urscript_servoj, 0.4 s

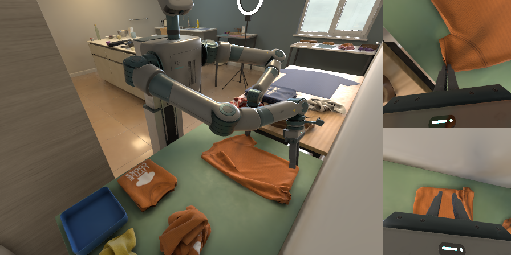R joints 74 -7 -85 62 50 -95 65, 711 85 96, 31 -24 -92, 0 -97 25, 32. L joints 78 53 -114 132 61 -71 58, 398 255 18, 0 0 -100, -47 -88 0, 4. Torso joints 718. Base. Camera 782 -616 699, -59 57 -57, 72 70 -4
servoj([1.2830, -0.1208, -1.4807, 1.0820, 0.8737, -1.6567, 1.1425]) # right
rq_move(192) # right
servoj([1.3633, 0.9255, -1.9896, 2.3077, 1.0629, -1.2414, 1.0069]) # left
rq_move(247) # left
set_torso([0.718])
set_base([0.000, 0.000, 0.0000])

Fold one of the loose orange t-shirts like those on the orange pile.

servoj([1.2314, -0.1355, -1.4121, 1.0445, 0.8899, -1.4533, 1.1696]) # right
servoj([1.3622, 0.9248, -1.9900, 2.3068, 1.0617, -1.2412, 1.0074]) # left
rq_move(242) # left
